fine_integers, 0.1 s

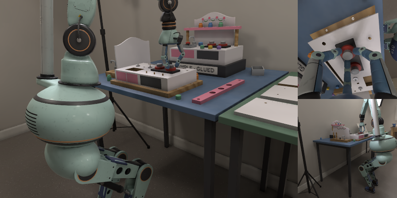R 276 -186 869, 1 -1 -100, -62 78 -1, 33, tips 0 -24 146, 21 12 146, -21 12 147. Base. Camera -485 -850 1060, 64 69 -32, 72 -70 -7
27646,-18626,86878,-10364,29581,-131,3286,0,-2443,14619,2134,1199,14646,-2111,1219,14659,0,0,0

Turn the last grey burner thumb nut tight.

27631,-18616,86885,-10145,29655,-134,3126,0,-2248,14619,1938,1104,14643,-1917,1120,14657,-11,10,1
